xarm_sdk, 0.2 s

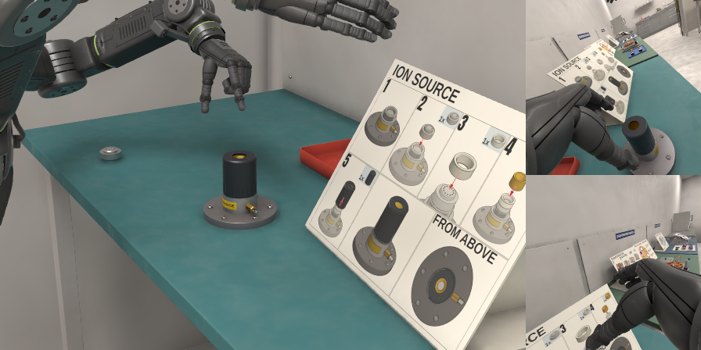R 514 -285 388, 80 16 -58, 36 -90 24, 81, tips 13 -10 103, 18 89 104, 3 90 105, -11 90 102, -24 88 86. L 495 119 175, -15 -35 -92, -46 85 -26, 51, tips 13 5 104, 13 -80 106, 5 -37 62, -8 -33 56, -17 -33 50. Base. Camera 47 -1139 575, 35 86 -37, 92 -38 0
right.set_servo_cartesian([514.1, -284.8, 387.7, 157.8, -50.9, 39.3])
right.set_gripper_position(850)
right.move_thumb(12.5, -10.4, 103.3)
right.move_index(17.8, 89.0, 104.3)
right.move_middle(3.3, 89.6, 105.3)
right.move_ring(-10.6, 89.9, 102.2)
right.move_little(-23.6, 87.9, 85.8)
left.set_servo_cartesian([495.4, 118.5, 175.2, -164.5, -16.6, -156.3])
left.set_gripper_position(535)
left.move_thumb(12.9, 5.0, 104.2)
left.move_index(12.8, -79.9, 106.5)
left.move_middle(5.2, -36.7, 62.0)
left.move_ring(-8.2, -33.4, 55.6)
left.move_little(-17.5, -32.7, 50.4)
base.move(0.0, 0.0, 0.0)

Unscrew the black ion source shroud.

right.set_servo_cartesian([514.0, -284.8, 387.7, 157.8, -51.0, 39.4])
left.set_servo_cartesian([495.8, 102.0, 171.0, -168.2, -10.9, -166.0])
left.set_gripper_position(539)
left.move_thumb(12.9, 4.6, 104.9)
left.move_index(12.7, -84.0, 105.3)
left.move_middle(5.2, -36.7, 61.9)
left.move_ring(-8.3, -33.3, 55.5)
left.move_little(-17.8, -32.7, 50.1)
base.move(0.0, -0.1, 0.0)
